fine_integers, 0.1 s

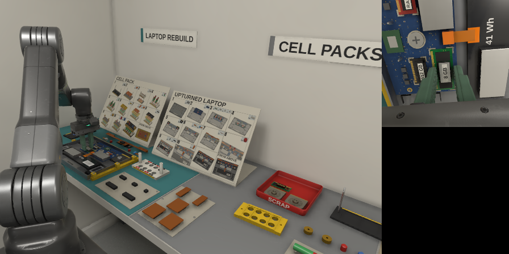R 451 485 29, 0 0 -100, -100 0 0, 24. Base. Camera -111 -556 553, 72 59 -35, 64 -77 3
45139,48482,2915,-22182,22170,-12,2351,0,0,0

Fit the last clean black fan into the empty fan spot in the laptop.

45171,48386,3806,-22186,22177,-12,2350,5,0,0
